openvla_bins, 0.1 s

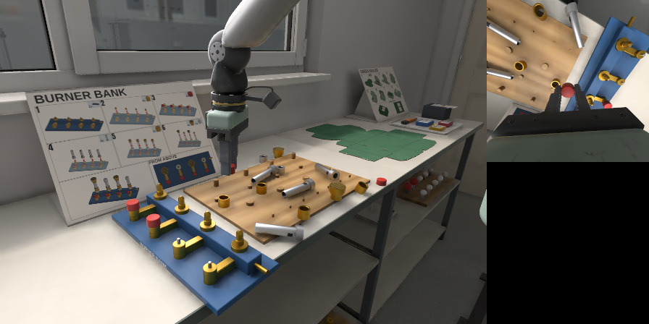R -30 9 610, -2 93 36, -31 34 -89, 25. Base. Camera 358, 1 -93 -36

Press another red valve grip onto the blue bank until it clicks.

117 137 111 128 128 128 0 128 128 128
